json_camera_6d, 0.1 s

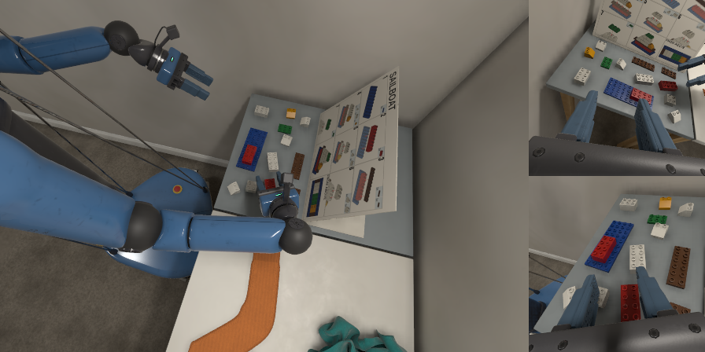R 14 11 716, -23 -53 82, 97 -20 14, 50. L -168 -253 718, 79 36 49, -7 86 -51, 50. Base. Camera 1512, 5 -40 -91
{"right": {"position": [0.014, 0.011, 0.716], "rotation": [-0.094, -0.826, -0.555, 0.969, -0.203, 0.138], "gripper": 0.050}, "left": {"position": [-0.168, -0.253, 0.718], "rotation": [0.605, -0.373, -0.703, -0.067, 0.856, -0.512], "gripper": 0.050}, "base": [0.000, 0.000, 0.000]}

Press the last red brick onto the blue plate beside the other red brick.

{"right": {"position": [0.014, 0.012, 0.715], "rotation": [-0.094, -0.826, -0.556, 0.969, -0.203, 0.138], "gripper": 0.050}, "left": {"position": [-0.168, -0.252, 0.717], "rotation": [0.605, -0.372, -0.704, -0.067, 0.857, -0.510], "gripper": 0.050}, "base": [0.014, 0.036, -0.064]}
